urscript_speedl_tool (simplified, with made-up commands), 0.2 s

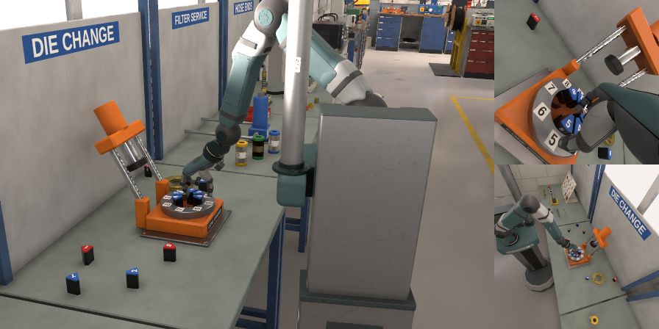R -137 638 1431, 10 98 17, -97 6 24, 37, tips 15 11 124, 15 83 125, 7 43 73. Base. Camera 754, 1 35 94, 100 -3 0

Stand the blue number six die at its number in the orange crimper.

speedl(in_tool([-0.062, 0.011, -0.061, 0.13, 0.36, 0.55]), a=5)
rq_move(153)
set_thumb([0.000, 0.000, 0.000])
set_index([0.000, 0.000, 0.000])
set_middle([0.000, 0.000, 0.000])
set_base([0.000, 0.000, 0.00])
